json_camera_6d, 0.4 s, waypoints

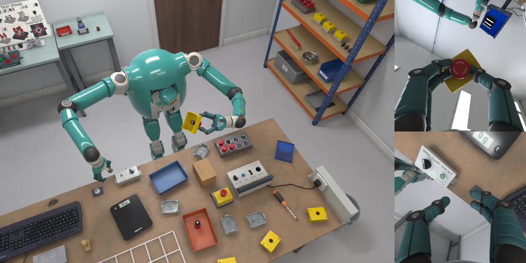R -498 228 1543, 0 51 86, -40 79 -47, 38, tips 0 -28 146, 12 27 147, -12 27 147. L 7 -41 1435, -93 5 -37, 14 96 -22, 27, tips 0 22 145, 12 -22 146, -12 -21 146. Base. Camera 1564, 1 -59 -81
{"right": {"position": [-0.498, 0.228, 1.543], "rotation": [0.916, 0.347, -0.203, -0.402, 0.787, -0.468], "gripper": 0.038, "thumb": [0.000, -0.028, 0.146], "index": [0.012, 0.027, 0.147], "middle": [-0.012, 0.027, 0.147]}, "left": {"position": [0.007, -0.041, 1.435], "rotation": [-0.346, 0.262, 0.901, 0.144, 0.964, -0.224], "gripper": 0.027, "thumb": [0.000, 0.022, 0.145], "index": [0.012, -0.022, 0.146], "middle": [-0.012, -0.021, 0.146]}, "base": [0.000, 0.000, 0.000]}

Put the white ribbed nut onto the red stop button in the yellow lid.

{"right": {"position": [-0.562, 0.268, 1.567], "rotation": [0.587, 0.663, -0.466, -0.810, 0.484, -0.331], "gripper": 0.038, "thumb": [0.000, -0.028, 0.146], "index": [0.012, 0.027, 0.147], "middle": [-0.012, 0.027, 0.147]}, "left": {"position": [0.003, -0.034, 1.442], "rotation": [-0.253, 0.412, 0.875, 0.177, 0.909, -0.377], "gripper": 0.012, "thumb": [0.000, 0.007, 0.140], "index": [0.012, -0.009, 0.141], "middle": [-0.012, -0.012, 0.144]}, "base": [0.000, 0.000, 0.000]}
